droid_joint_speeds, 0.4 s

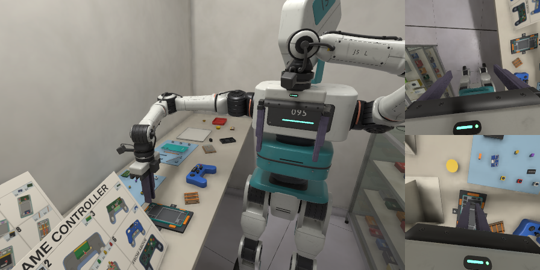R joints 73 81 -78 101 -93 85 -77, 403 -463 79, 0 0 -100, -99 -12 0, 16. L joints 125 10 -89 87 124 -98 80, 373 -15 348, 0 0 -100, 0 -100 0, 128. Torso joints 403. Base. Camera 936 4 611, -84 -39 -38, -41 91 -1

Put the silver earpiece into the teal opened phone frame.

[0.06, -0.02, -0.33, -0.05, -0.04, -0.27, 0.03, 0.89, 0.00, 0.00, 0.00, 0.01, 0.00, 0.00, 0.00, 0.00, 0.002, 0.000, 0.000, 0.000]
